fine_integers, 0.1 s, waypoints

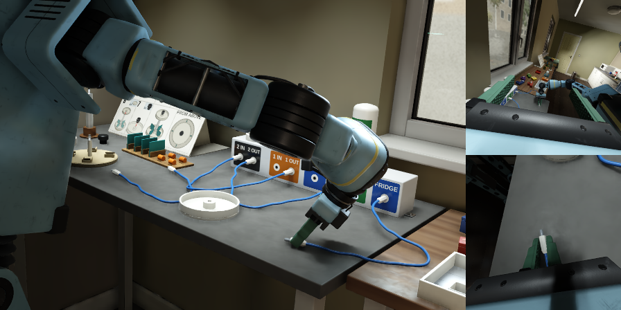R 378 -475 16, -12 52 -85, 98 21 -1, 13. L 432 50 578, 7 -99 -7, -100 -8 3, 110. Camera -562 -910 467, 81 52 -26, 56 -83 6
37827,-47537,1627,-16767,-20670,-4762,1326,43151,4970,57829,13292,-11988,12096,11000

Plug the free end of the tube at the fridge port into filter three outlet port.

37962,-47529,4133,-16779,-20666,-4735,0,43075,4984,57838,13324,-11976,12078,11000
